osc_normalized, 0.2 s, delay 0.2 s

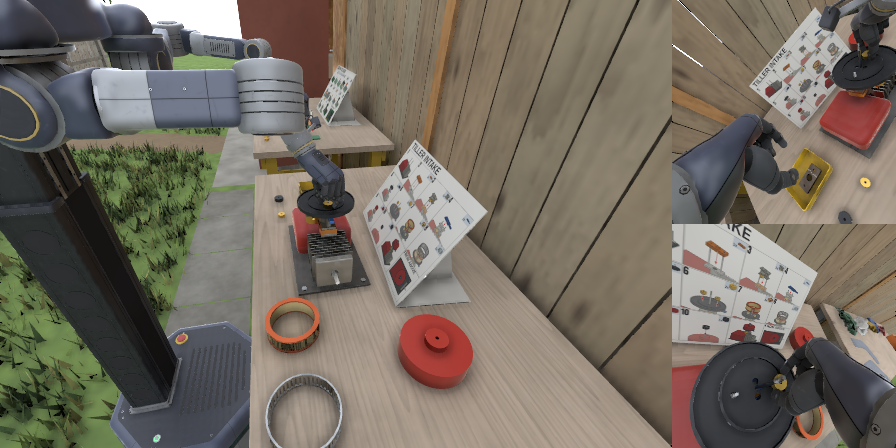R 503 -24 220, 0 0 -100, 77 -64 0, 13, tips 14 27 124, 15 67 125, 7 44 67, -9 40 59, -21 40 54. L 459 312 322, 0 0 -100, -91 41 0, 22, tips 15 -21 124, 16 -72 125, 6 -43 74, -10 -40 66, -21 -40 59. Base. Camera 380 -688 606, 18 81 -56, 98 -20 1

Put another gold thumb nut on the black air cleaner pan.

[-0.001, -0.003, 0.000, 0.000, -0.003, 0.661, 0.71, 0.000, 0.000, 0.000, 0.000, 0.000, 0.000, 0.000, 0.000, 0.006, 0.000, 0.000, 0.000, -0.003, -0.004, 0.009, 0.000, 0.000, 0.000, 0.000, 0.000, 0.000, 0.55, 0.000, 0.000, 0.000, 0.000, 0.000, 0.000, 0.000, 0.000, 0.000, 0.000, 0.000, 0.000, 0.000, 0.000, 0.000, 0.000, 0.000, 0.000]
